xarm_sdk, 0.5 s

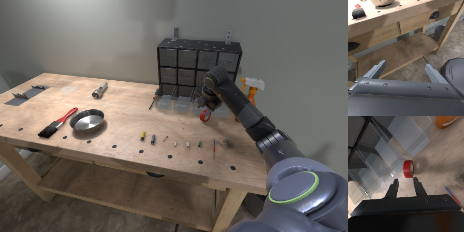R 564 -485 969, 35 -17 -92, -93 -15 -33, 40. L 607 329 842, 28 -77 -57, -96 -23 -16, 110. Camera 128 -47 1409, 66 -42 -62, -54 -84 0
right.set_servo_cartesian([564.1, -484.7, 968.5, -160.5, -12.1, -85.2])
right.set_gripper_position(312)
left.set_servo_cartesian([607.1, 328.6, 841.7, -164.6, -53.9, -88.9])
left.set_gripper_position(850)

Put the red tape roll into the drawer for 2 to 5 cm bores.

right.set_servo_cartesian([571.8, -494.1, 923.8, -171.7, -12.8, -82.7])
left.set_servo_cartesian([607.4, 328.8, 841.3, -164.6, -53.9, -88.9])
